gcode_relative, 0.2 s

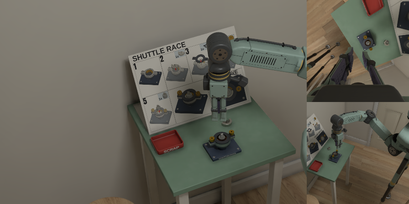R 612 302 222, 0 0 -100, 98 -21 -1, 26. Base. Camera -592 478 1304, 77 2 -64, -5 -99 -9

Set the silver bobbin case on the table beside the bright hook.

G91 G1 X29.6 Y-12.4 Z-30.7 A-0.5 B-0.2 C14.6 S24.4
